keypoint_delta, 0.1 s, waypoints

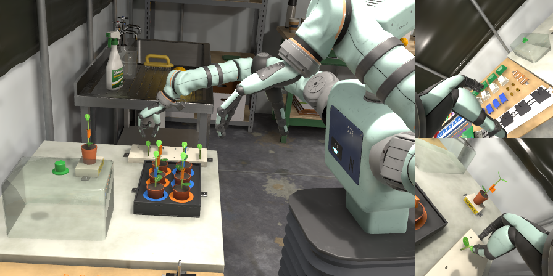R -152 607 1401, 0 100 0, -99 0 -12, 8, tips 13 25 104, 13 54 106, 6 37 62. L 89 270 669, 0 100 0, 99 0 13, 81, tips 13 10 103, 18 -89 104, 3 -90 105. Base. Camera 704, 3 40 92, 100 -7 0

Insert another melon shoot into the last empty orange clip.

R499519500505501501496501500t500500500i500499500m500500500 L501500500498500500498500500 B500501500
